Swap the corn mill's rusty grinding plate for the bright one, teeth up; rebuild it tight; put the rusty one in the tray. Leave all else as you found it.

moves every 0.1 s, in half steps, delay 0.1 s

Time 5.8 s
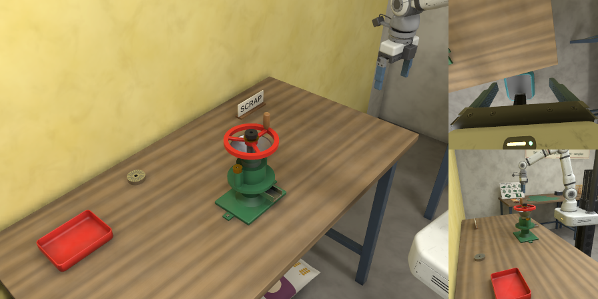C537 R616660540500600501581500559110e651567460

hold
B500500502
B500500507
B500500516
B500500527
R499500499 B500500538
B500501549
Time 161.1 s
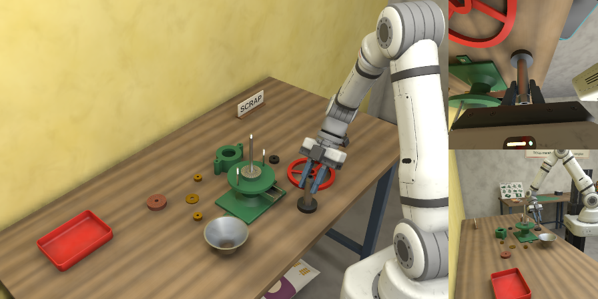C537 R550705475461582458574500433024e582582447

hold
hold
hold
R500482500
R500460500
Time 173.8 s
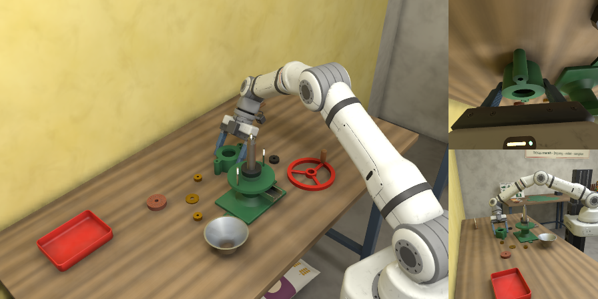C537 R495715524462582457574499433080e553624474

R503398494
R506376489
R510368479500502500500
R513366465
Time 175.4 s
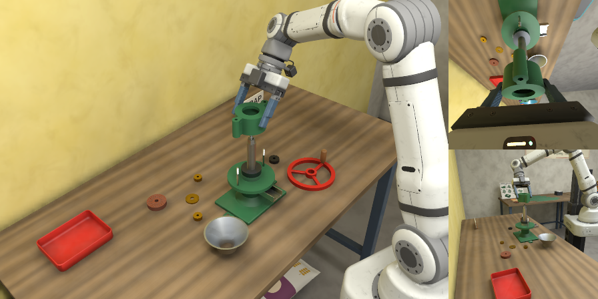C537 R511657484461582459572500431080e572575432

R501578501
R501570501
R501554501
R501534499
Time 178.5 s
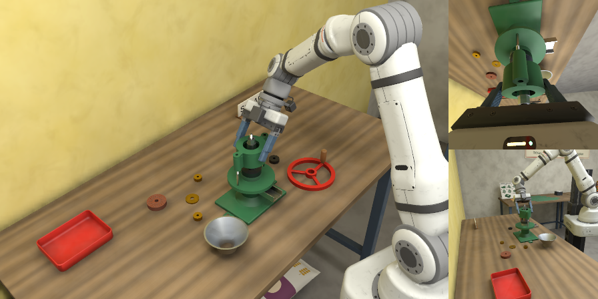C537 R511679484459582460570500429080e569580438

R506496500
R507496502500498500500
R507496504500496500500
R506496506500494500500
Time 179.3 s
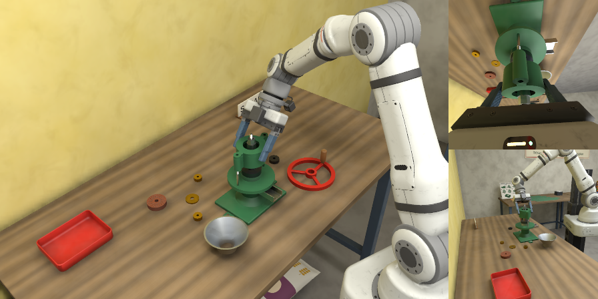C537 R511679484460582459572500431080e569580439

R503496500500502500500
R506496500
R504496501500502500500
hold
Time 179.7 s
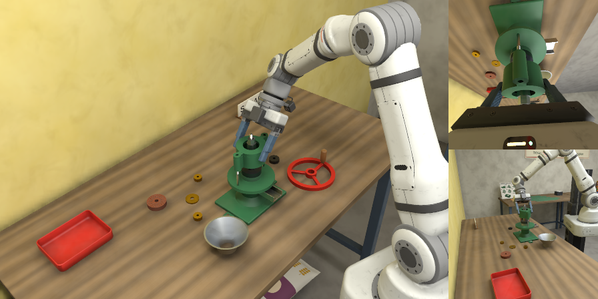C537 R511679484459582459571501430080e569580439

hold
R504510501
R504524501
R503542500
R501552501
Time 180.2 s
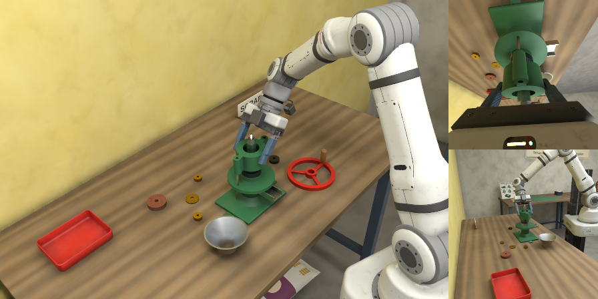C537 R511684484459582459571501430080e568581441

R501550501
R500542500
R500526500
R500514500
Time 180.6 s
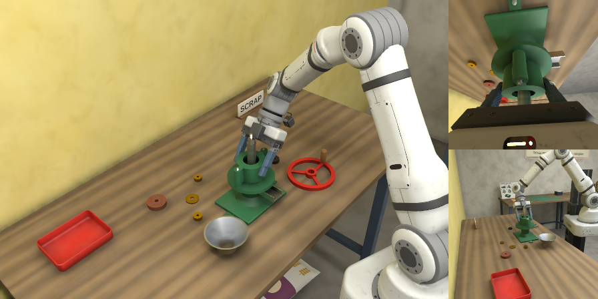C537 R511693484460582459571500430080e566585445

R500506500
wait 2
R500498500
R499500499500500497515
hold
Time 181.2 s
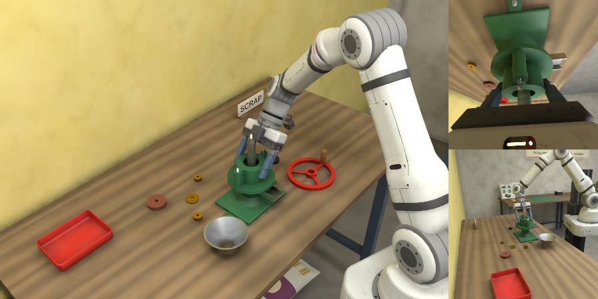C537 R511694484459582459571501430080e565585445

hold
hold
hold
hold
hold
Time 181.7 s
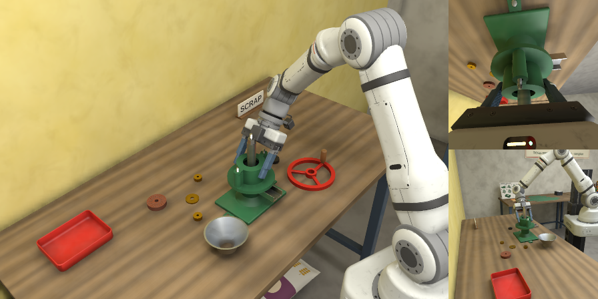C537 R510694484459582460571500430085e565585445

R500500500
hold
hold
R501498501
R508486506
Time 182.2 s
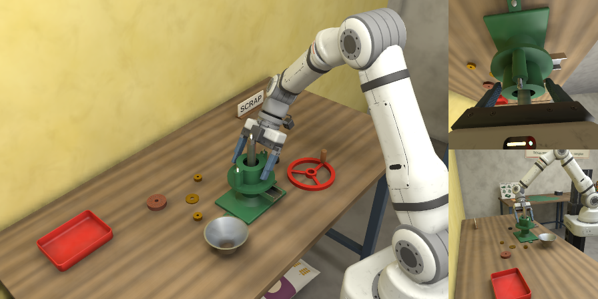C537 R510694484460582459571500430095e565585445

R515470513
R521454522
R519444523
R503438511
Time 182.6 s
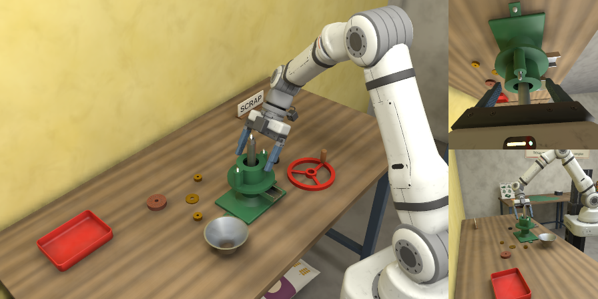C537 R514686488460582460571500430095e569583444

R479434495
R445434475
R422436459500498500494
R413452447503486497500
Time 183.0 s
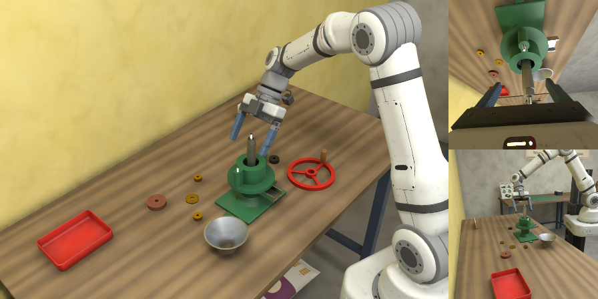C537 R505672484460582459571500430095e567579437

R416470447509468495482
R422496450519440488500
R425518450527418485483
R430544456536402488500
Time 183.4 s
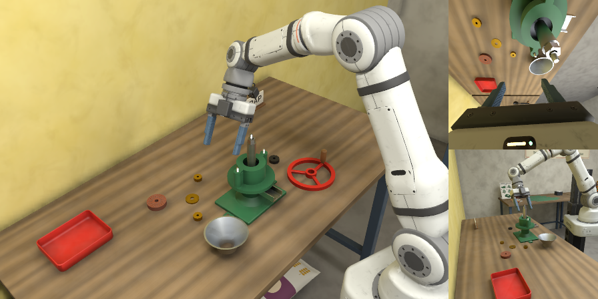C537 R489670473482590459592500461068e555582433

R438566465538396494485
R452584476540394501500
R464596485538396508490
R475598491534404515500
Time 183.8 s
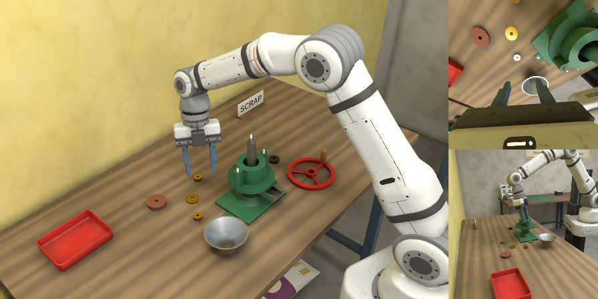C537 R478686468506598482594500533047e541587429

R480594497528416518500
R489584500520440515500
R494572500511462509500
R497552500506482506500
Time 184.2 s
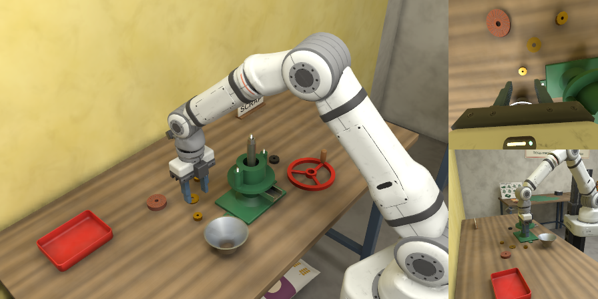C537 R475704467501600499570500572047e537590427

R499534501
R500516500
R500504500500500500500
R500498500
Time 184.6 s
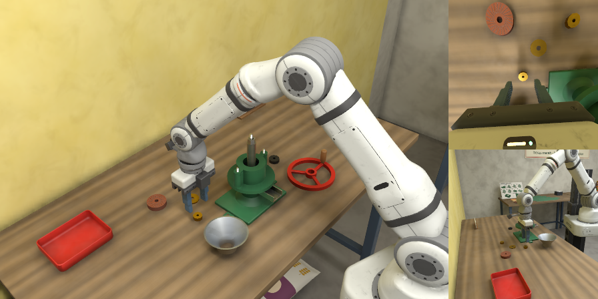C537 R475708467500600500567500574047e535591428

hold
R500502500
R500512500
R500526500
R501540501
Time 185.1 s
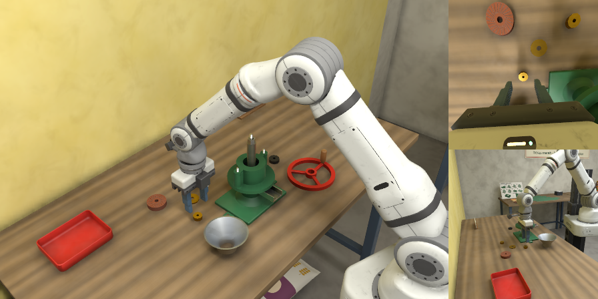C537 R475710467500600500567500574047e534592429

R500548500
R500542500
R501530499
R500514500
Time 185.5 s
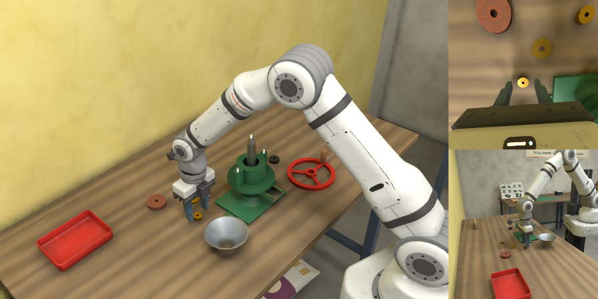C537 R475718467500600500567500574047e531596431

R500504500
hold
R500500500500500500460
R500500500500500500460
R500500500500500500460
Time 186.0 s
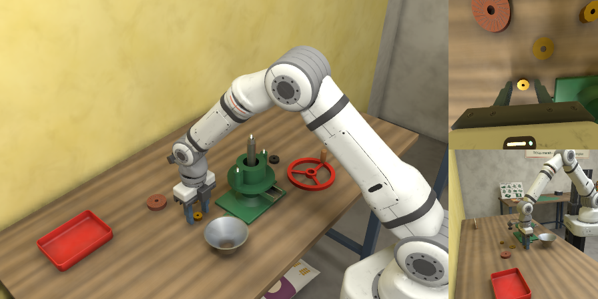C537 R475720467500600500567500574047e531597431

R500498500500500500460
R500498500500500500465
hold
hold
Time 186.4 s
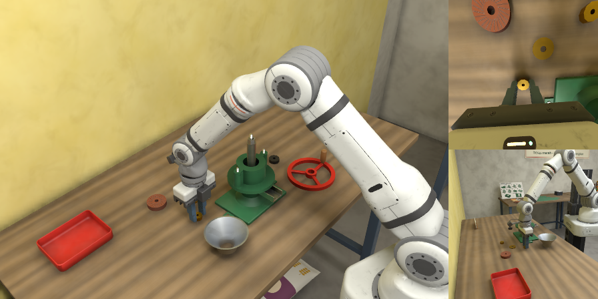C537 R475719467500600500567500574024e531597431

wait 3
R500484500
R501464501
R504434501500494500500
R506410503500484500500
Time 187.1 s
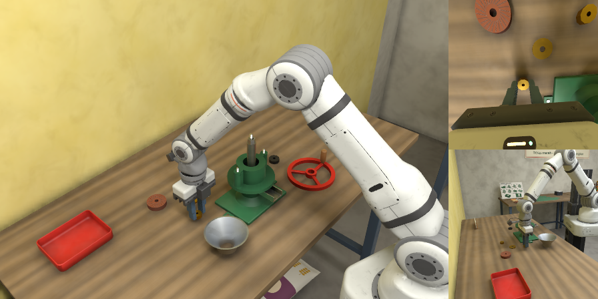C537 R475715468500600500567500574024e534593429

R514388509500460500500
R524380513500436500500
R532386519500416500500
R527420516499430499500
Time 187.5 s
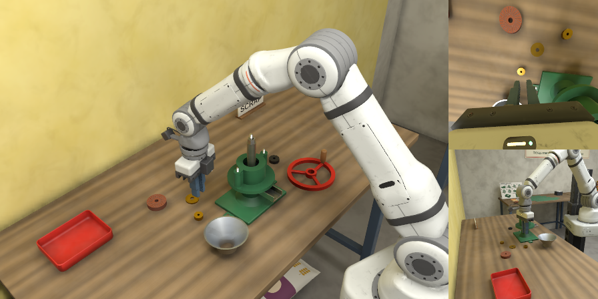C537 R478693469500600500540500592004e545583424

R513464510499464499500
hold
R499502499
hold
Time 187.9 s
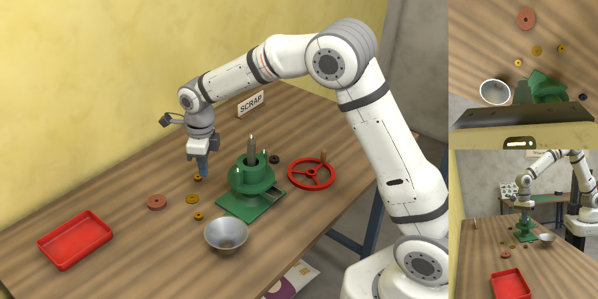C537 R481685471500600500516500599000e547582424

R500502500500500500510
R496514499500504500509
R490530496500512500539
R485552490500536500500
